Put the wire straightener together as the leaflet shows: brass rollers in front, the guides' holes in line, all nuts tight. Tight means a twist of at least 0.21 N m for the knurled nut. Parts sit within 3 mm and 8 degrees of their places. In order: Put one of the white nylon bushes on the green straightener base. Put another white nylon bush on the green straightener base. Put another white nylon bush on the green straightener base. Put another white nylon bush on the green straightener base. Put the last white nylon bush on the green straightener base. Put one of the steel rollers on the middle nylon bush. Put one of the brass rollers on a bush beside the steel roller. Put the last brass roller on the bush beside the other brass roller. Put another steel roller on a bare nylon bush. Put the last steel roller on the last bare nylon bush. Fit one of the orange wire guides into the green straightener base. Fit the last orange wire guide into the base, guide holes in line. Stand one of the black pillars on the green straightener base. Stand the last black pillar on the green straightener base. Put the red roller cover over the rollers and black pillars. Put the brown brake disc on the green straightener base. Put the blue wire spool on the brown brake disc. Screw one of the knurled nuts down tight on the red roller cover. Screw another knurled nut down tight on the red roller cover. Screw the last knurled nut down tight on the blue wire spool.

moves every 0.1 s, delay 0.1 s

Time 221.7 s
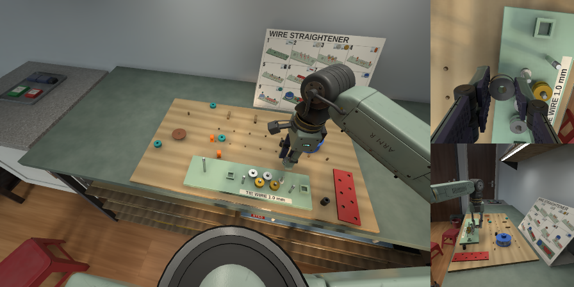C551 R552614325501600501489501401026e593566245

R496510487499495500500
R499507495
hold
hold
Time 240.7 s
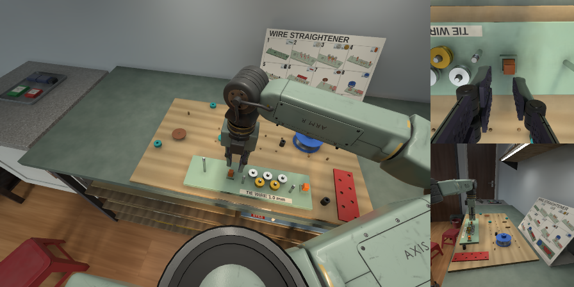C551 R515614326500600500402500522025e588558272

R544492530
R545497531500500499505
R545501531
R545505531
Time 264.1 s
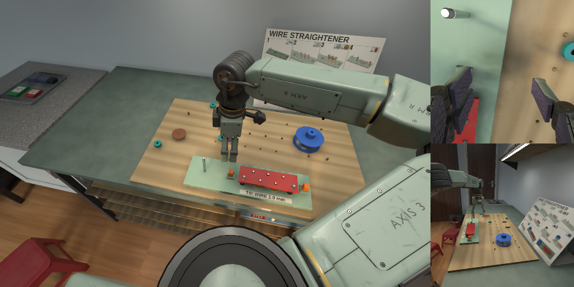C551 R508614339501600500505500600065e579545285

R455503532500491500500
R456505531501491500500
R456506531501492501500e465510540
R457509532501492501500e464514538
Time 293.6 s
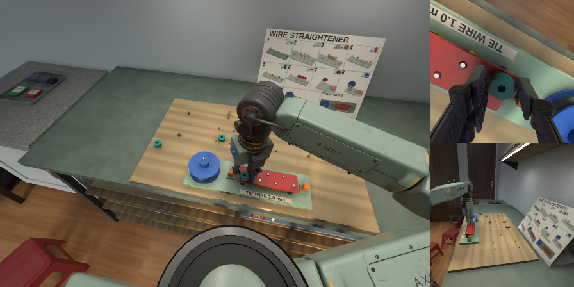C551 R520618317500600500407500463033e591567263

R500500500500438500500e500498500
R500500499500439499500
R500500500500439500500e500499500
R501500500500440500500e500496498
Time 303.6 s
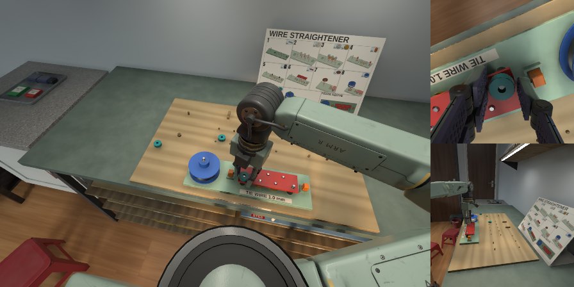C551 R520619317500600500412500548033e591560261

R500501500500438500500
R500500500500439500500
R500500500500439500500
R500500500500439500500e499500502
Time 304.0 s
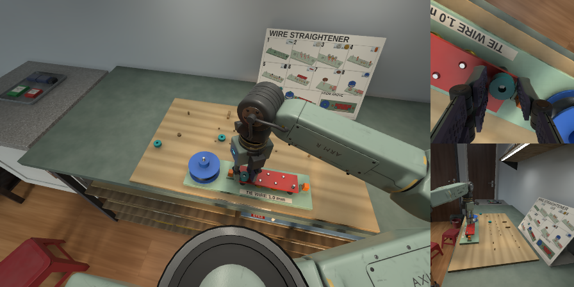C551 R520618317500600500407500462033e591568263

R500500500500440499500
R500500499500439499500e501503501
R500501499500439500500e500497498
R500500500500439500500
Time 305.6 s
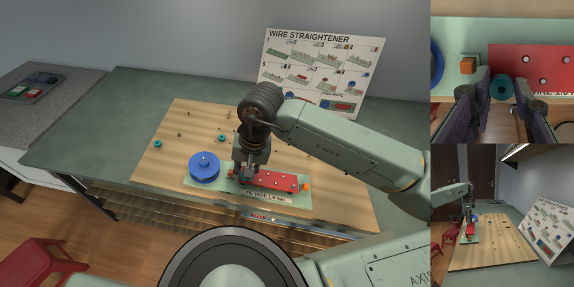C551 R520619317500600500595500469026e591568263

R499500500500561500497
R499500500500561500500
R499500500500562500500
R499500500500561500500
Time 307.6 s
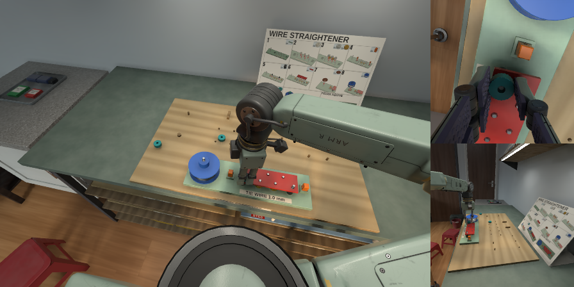C551 R520619317500600500496500600026e587545258

R500500500500513500500
hold
hold
R500500500500475500507e505514502
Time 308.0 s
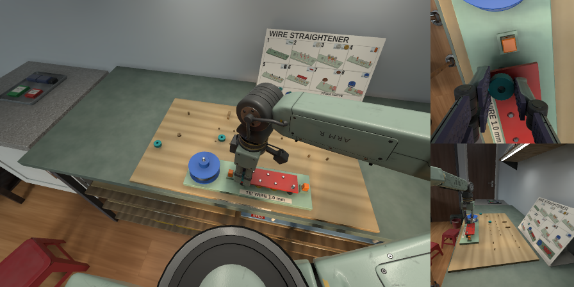C551 R520619317500600500540500592026e585541257

R500500500500450500500
R500500500500440500500
R500500500500439500500
R499500500500440500500e507525505
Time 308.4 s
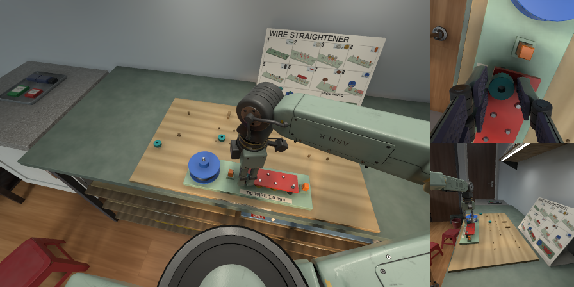C551 R520619317500600500483500599033e588548258

R499500500500439500500
R500500500500440500500
R500500500500439500500
R500500500500439500500
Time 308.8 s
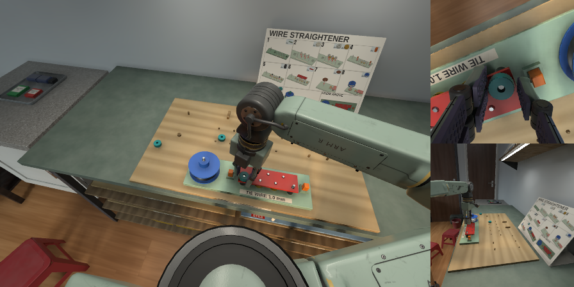C551 R520619317500600500413500549033e590558260

R500501500500439500500
R500500499500439500500e502522505
R500500499500439500500
R500500500500438500500
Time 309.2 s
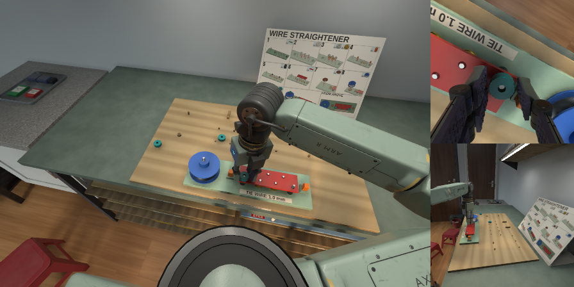C551 R520619317500600500407500463033e591567262

R500501500500440500500e499499501
R500500500500440500500
R500500500500439500500e500505502
R500500500500440500500e500495499
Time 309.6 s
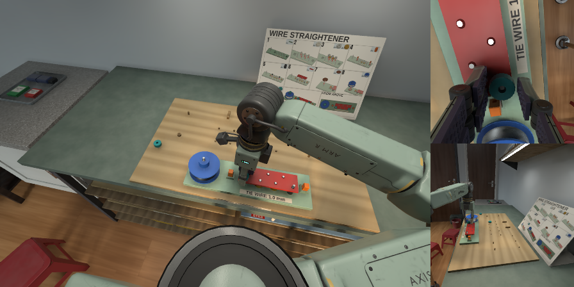C551 R520619317500600500472500404033e592570263

R501500500500438500500
R501500500500438500500
R500500500500439500500e500496499
R500500500500439500500
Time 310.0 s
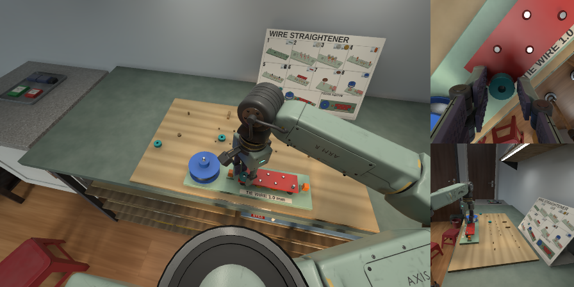C551 R520619317500600500557500418033e592572263

R500499500500438500500e500502501
R500500501500440500500e500497500
R500501500500447500481e500492498
R500500499500488500500
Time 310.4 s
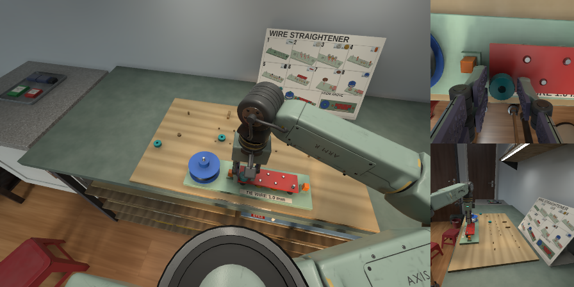C551 R520619317500600500600500494033e591570263

R500500500500531500500
R500500500500553500500
R500500500500557500500
R500500500500559500500
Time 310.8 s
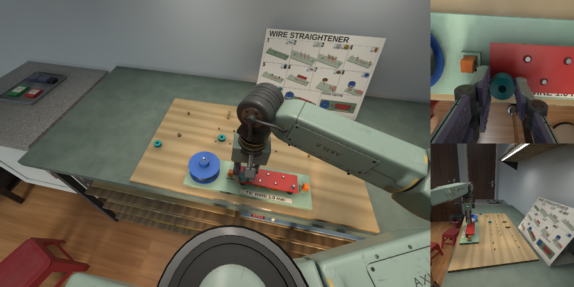C551 R520619317500600500596500473026e591565262

R500500500500558500500
R500500500500559499500
R500500500500557499500
R500500500500557500500
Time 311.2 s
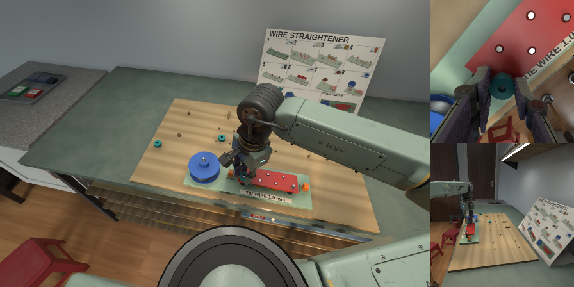C551 R520619317500600500542500409025e590557260

R500500500500557500500
R500500500500558500500
R500500500500558500500e497489498
R500500500500558500500e499497500
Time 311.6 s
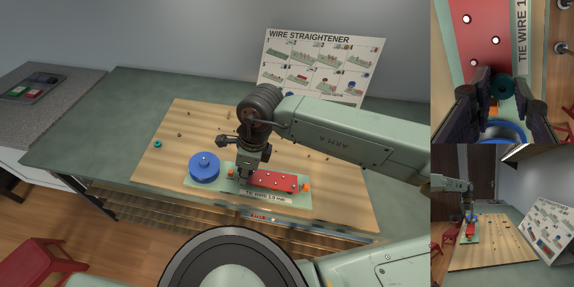C551 R520619317500600500461500408025e588548258

R500500500500558500500e499497500
R500500500500558500500e500501500
R500500500500559500500e499497499
R500500500500558500500e501503501
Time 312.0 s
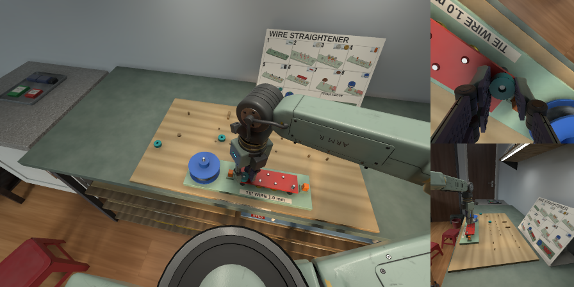C551 R520619317500600500405500469025e588547258

R500500500500559500500e499498501
R500500500500558500500e500502501
R499500500500559500500e500499500
R499500500500558500500e500500501
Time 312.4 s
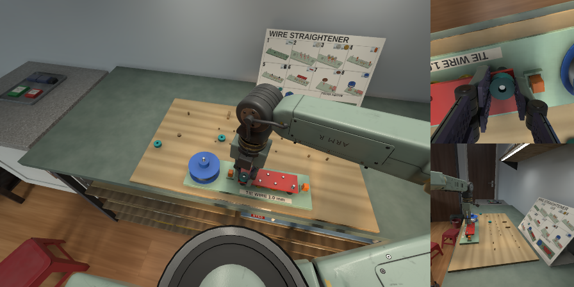C551 R520619317500600500414500551025e588547258

R499500500500558500500e500500501
R500500500500558500500
R500500500500554500500e495485497
R500500500500536500500
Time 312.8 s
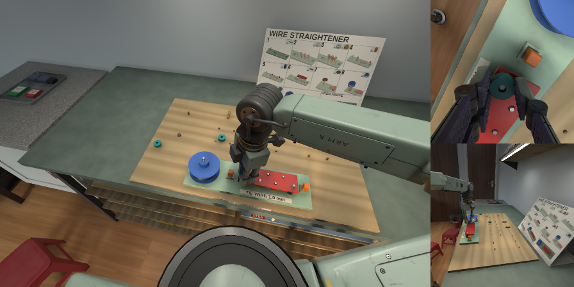C551 R520619317500600500480500598025e587546258

hold
R499500501500504500500
hold
hold
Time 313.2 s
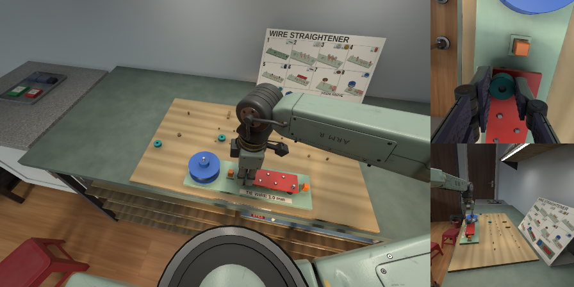C551 R520619317500600500510500600025e586543258

R500500501500511500500e502501499
R500500501500521500500e505510501
R500500501500526500500
R500500501501524500500
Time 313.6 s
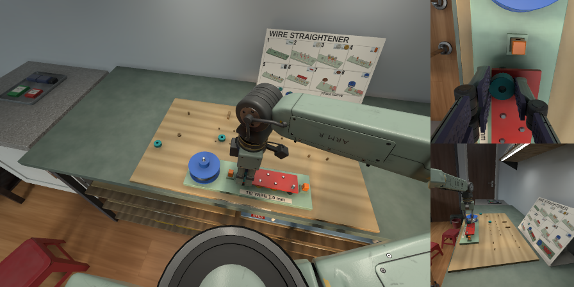C551 R520619317500600500523500597026e587545258

R500500500501515500500
hold
hold
R500500500500476500510e505513501
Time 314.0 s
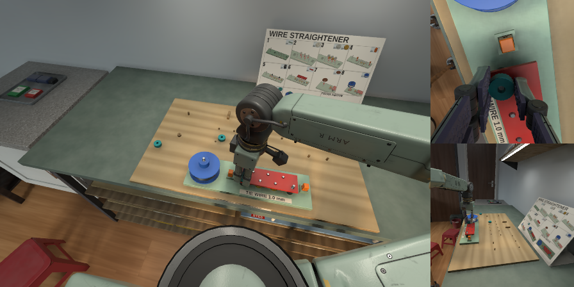C551 R520619318500600500544499590025e586543258

R500500500499452500508
R500500500499442500500
R500500500500441500500e506524505
R500500500500441500500
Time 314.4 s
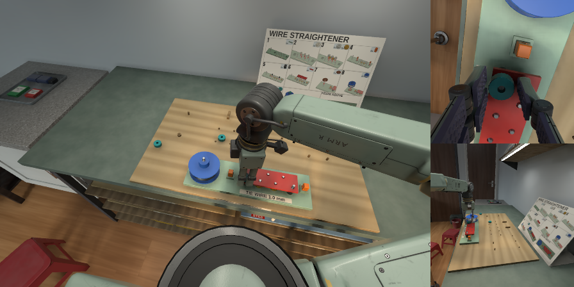C551 R520619317500600500491500600033e588550259

R500500500500440500500
R499500500500440500500
R499500499500448500481
R500500500500484500500e501508502
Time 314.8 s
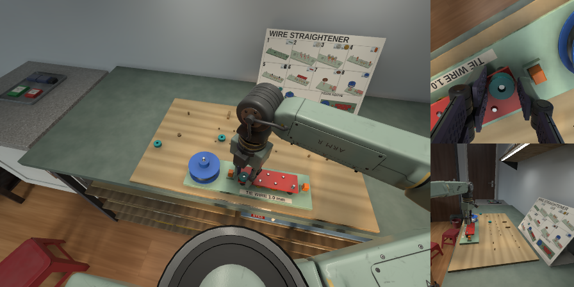C551 R520619317500600500418500557033e590559261

R501500500500524500500
R500500500500544500500
R500500500500547500500
R500500500500548500500
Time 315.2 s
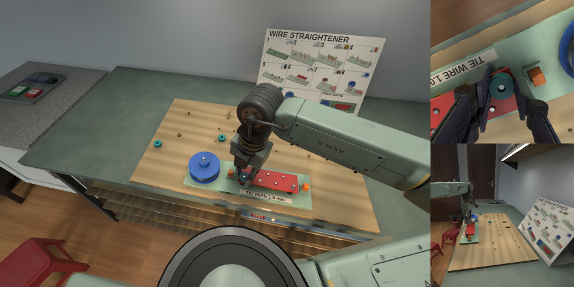C551 R520619317500600500426500567026e590558260

R499500500500549500500e496483498
R499500500500549500500
R500500500500546500500
R500500500500529500500
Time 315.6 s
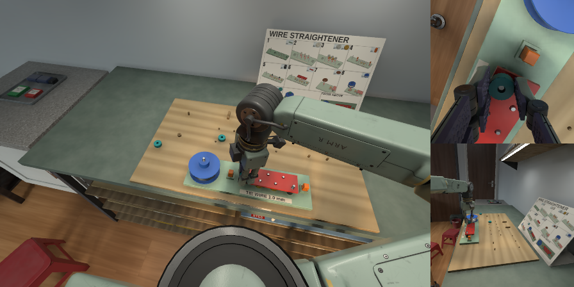C551 R520619317500600500485500599026e589551259

hold
R499500500500503501500
hold
hold
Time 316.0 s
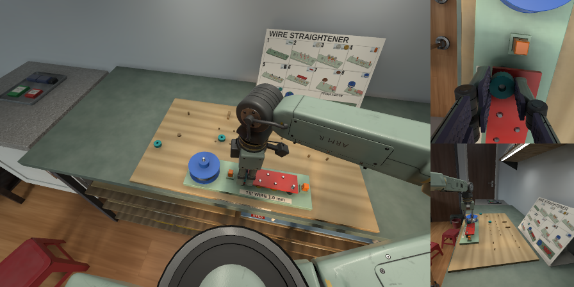C551 R520619317500600500510500599025e588548258

R498500501500510500500
R498500501500520500500
R499500501500525501500
R499500501500524501500e498494498
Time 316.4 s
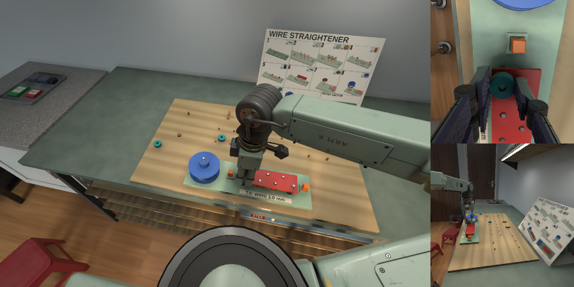C551 R520619317501600500523500597026e587546258

R500500500500515500500
hold
hold
R500500500500501500510
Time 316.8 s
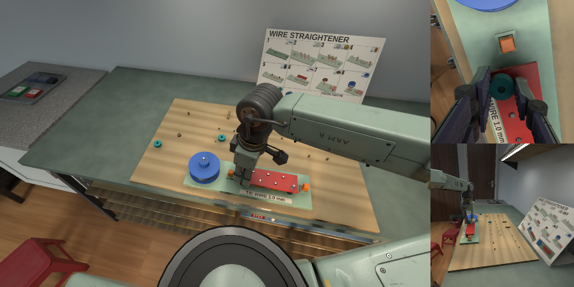C551 R520619317500600500544500590025e587544258

R500500500500501500507
hold
hold
hold
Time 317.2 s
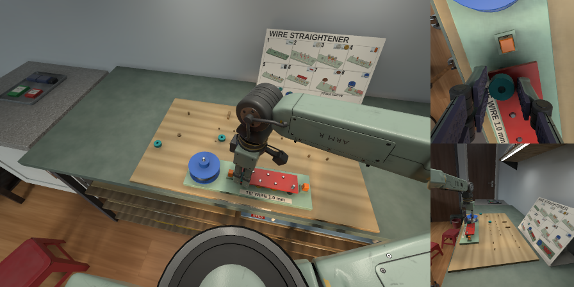C551 R520619317500600500545500589032e587544258

hold
R500490500
R498480501500498500500
R490475505500489500500
R480477511500480500503
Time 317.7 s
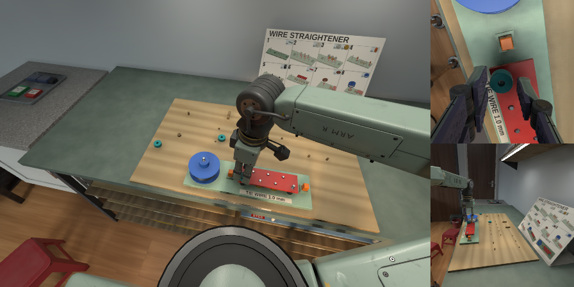C551 R519614318500600500542500591032e586542257

R469481517500472500500
R461486521500467500504e486502553
R456491523500462500500e482507559
R457495524500460500505
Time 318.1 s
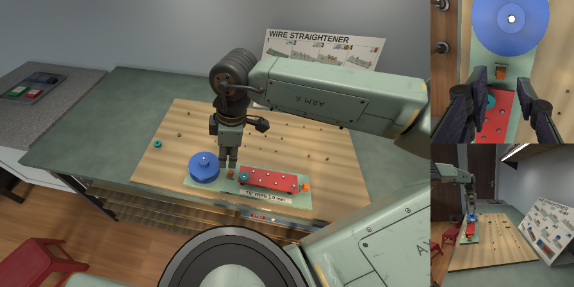C551 R506606325500600500501500600034e582541273

R456497524500456500500
R457499523500455500500
R456502524500453501500
R457503524500452501500e467518547
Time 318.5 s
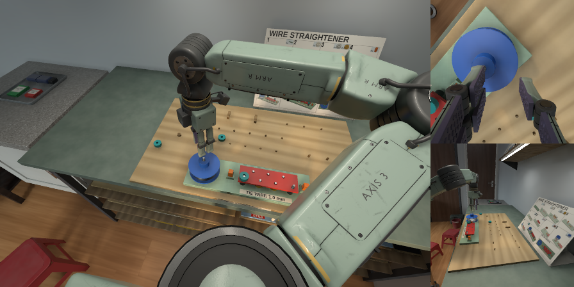C551 R487605335501600499440501580038e571544297

R456505524501450501500e464519544
R457508523501451501503e464518538
R457511523501452500500e462518535
R459513523501454500500
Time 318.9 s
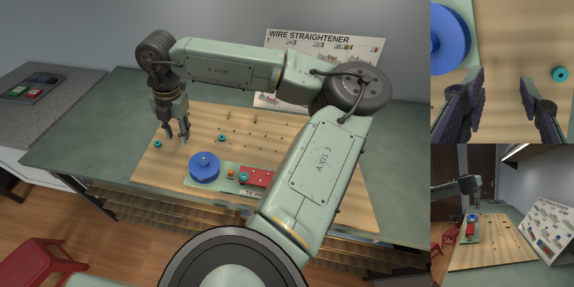C551 R468608346500600499402500520041e556552315

R460517522501455501500
R463521521501458501500
R471524516501462501500
R480525511501465501500
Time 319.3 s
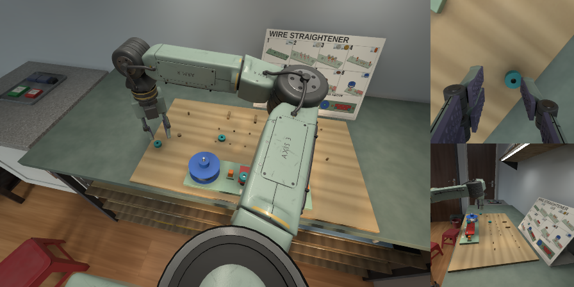C551 R452616355500600499410500457041e539560327

R490521507501469501500
R496516503501474500500
R500508501501485500500
hold
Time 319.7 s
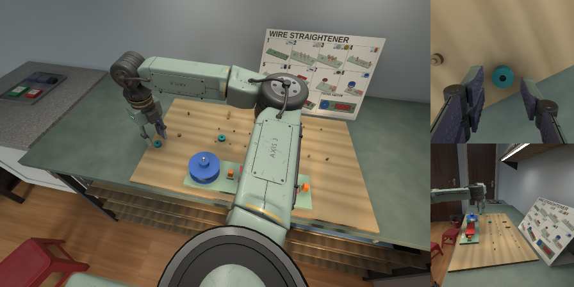C551 R448624357501600500435500424041e534566330

hold
R500500500
hold
R500503500
R500507500
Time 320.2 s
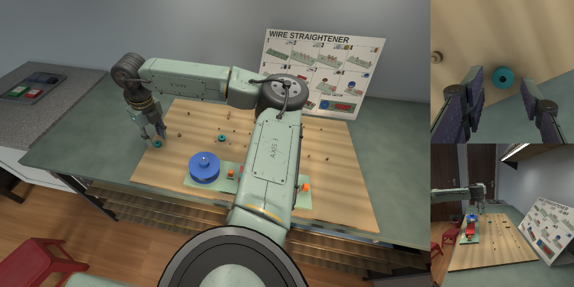C551 R448624357500600501436501423041e534566330

R500511500
R500513500
R500510500
R500507500499500500483
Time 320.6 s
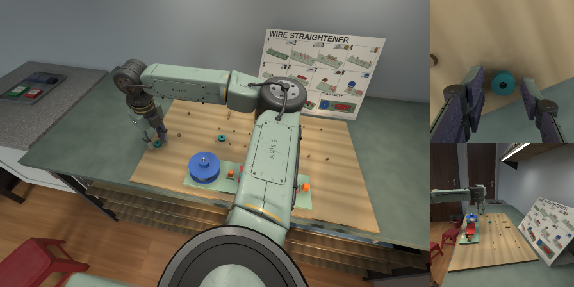C551 R448629357500600500436501423041e534568331

R500503500
R500502500
hold
hold
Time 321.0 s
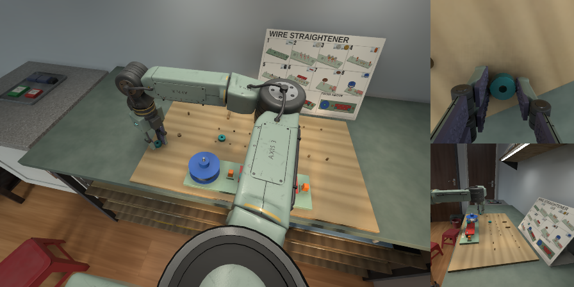C551 R448630357500600500436500423030e534569331

hold
R500490500
R502479499500499500500
R511469495500493500500
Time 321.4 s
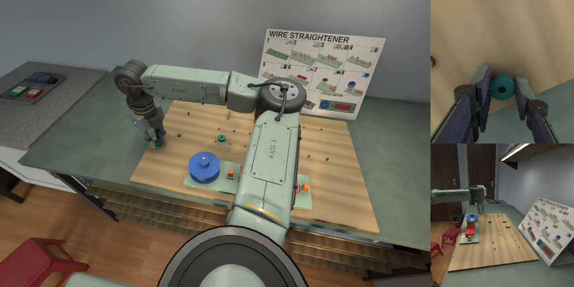C551 R448627357500600500437500423026e534568331

R521465491500486500500e521488490
R532467486500480500500e530490485
R540473482500477500500e538494480
R545478480500475500500e541497476
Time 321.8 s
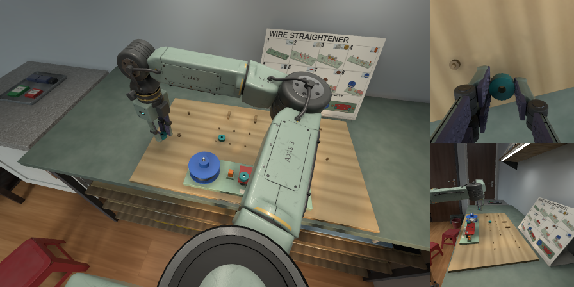C551 R458614352500600501455500411026e542563327

R548483479499472500500e542493471
R550487478499469499500e543488465
R550489478499468499500e541492463
R549491478499467499500e539492459
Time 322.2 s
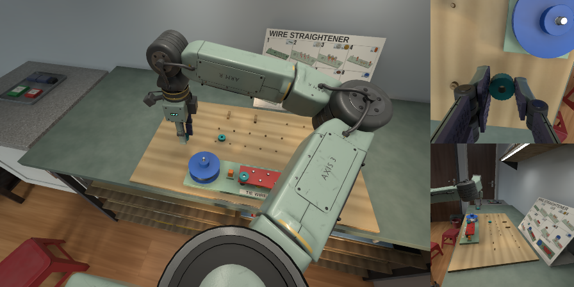C551 R478606343500600501495501400026e560559314

R550493478499466500500e539495454
R550495478499465500500e536495450
R550497478499465499500e532500450
R551498478499464499500e530499445
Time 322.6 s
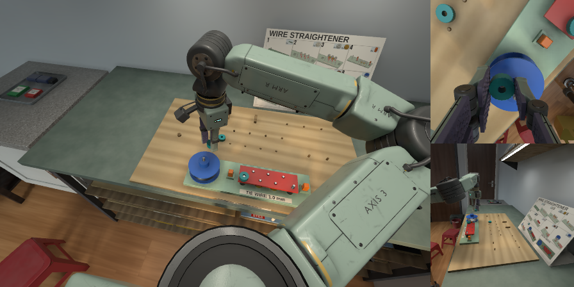C551 R499603334499600501544501410026e577557295

R551499478499464500500e526498441
R552501478499464500500e522499438
R550502478500465499500e516500439
R551504478500466499500e511499437
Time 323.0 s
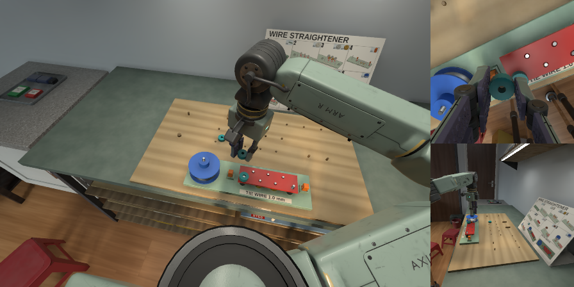C551 R521604324499600500583501445026e588558270

R549506478499468499500e508505441
R549509478499469499500e504507442
R547512479500471500500e499509447
R541515482500473500500e499517456
